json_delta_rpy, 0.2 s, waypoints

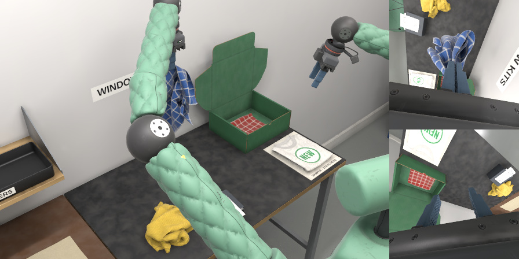R 608 -431 430, 24 25 -94, -72 70 0, 54. L 872 16 536, 0 -1 -100, 100 1 0, 2. Base. Camera -197 761 1223, 63 -50 -59, -63 -78 -2

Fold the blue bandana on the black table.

{"right": {"position": {"x": -0.1, "y": -0.6, "z": 14.9}, "rotation": {"roll": -0.2, "pitch": 0.0, "yaw": 0.2}}, "left": {"position": {"x": -0.2, "y": 0.2, "z": 15.5}, "rotation": {"roll": 0.2, "pitch": -0.6, "yaw": 0.3}, "grip": 0.00}, "base": {"forward": 0.2, "left": 0.5, "turn_left": 0.0}}
